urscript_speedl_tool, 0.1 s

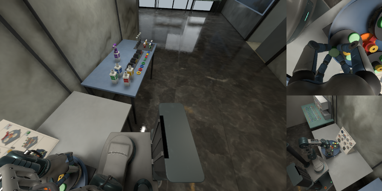R -369 599 5, 0 100 0, -100 0 1, 29, tips 0 -24 156, 24 0 157, 0 24 157, -24 0 157. Base. Head -90 52. Camera 744, 0 79 62, 100 0 0

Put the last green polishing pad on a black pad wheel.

speedl(in_tool([0.000, 0.000, 0.061, 0.00, 0.00, 0.00]), a=5)
rq_move(231)
set_thumb([0.000, 0.000, 0.000])
set_index([0.000, 0.000, 0.000])
set_middle([0.000, 0.000, 0.000])
set_ring([0.000, 0.000, 0.000])
set_base([0.000, 0.000, 0.00])
set_head([0.00, 0.00])
